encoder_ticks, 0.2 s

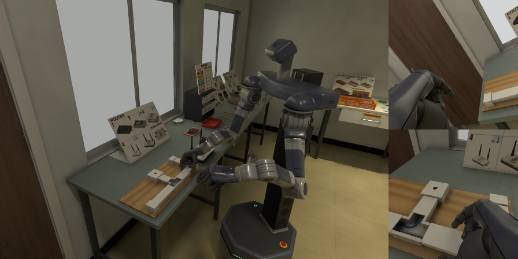R joints -4 23 -40 92 -21 -78 102, 541 6 820, 38 43 -82, 71 -71 -4, 33, tips 16 14 124, 15 79 125, 6 44 71, -10 41 61, -22 40 56. L joints 64 39 -33 93 73 -72 -36, 549 343 977, 45 -30 -84, -79 32 -53, 32, tips 15 -14 125, 15 -79 125, 6 -43 74, -10 -40 66, -21 -39 60. Torso joints 534. Base. Camera 796 1005 1530, -25 -87 -41, -96 27 3
2005,2306,1597,3090,1803,1160,3203,33,16,14,124,15,79,125,6,44,71,-10,41,61,-22,40,56,2772,2486,1671,3104,2876,1225,1637,32,15,-14,125,15,-79,125,6,-43,74,-10,-40,66,-21,-39,60,534,0,0,2048

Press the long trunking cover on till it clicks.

1985,2300,1602,3092,1827,1143,3224,32,16,14,124,15,79,125,6,43,74,-10,41,63,-21,40,58,2772,2486,1671,3105,2876,1225,1637,32,15,-14,125,15,-79,125,6,-43,74,-10,-40,66,-21,-39,60,534,0,0,2048
